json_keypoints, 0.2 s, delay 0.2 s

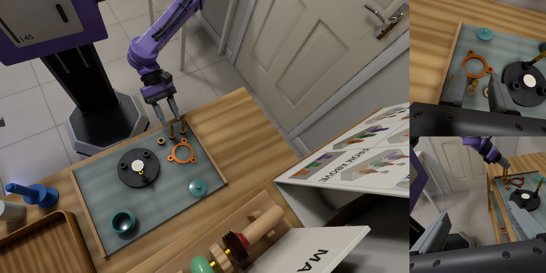R 352 -170 263, 1 92 -40, 100 1 5, 94. L 512 223 144, 75 4 -66, 5 -100 0, 38. Camera 822 88 781, -29 29 -91, 49 86 12
{"right": {"points": [350.5, -280.0, 311.2, 295.3, -170.5, 260.1, 409.1, -169.6, 266.2]}, "left": {"points": [421.5, 218.3, 223.6, 513.1, 194.3, 144.4, 510.0, 251.8, 144.5]}}

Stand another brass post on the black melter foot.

{"right": {"points": [350.4, -279.9, 311.3, 295.2, -170.4, 260.2, 409.0, -169.5, 266.4]}, "left": {"points": [423.5, 218.0, 213.5, 515.3, 194.4, 134.5, 512.0, 251.9, 134.4]}}
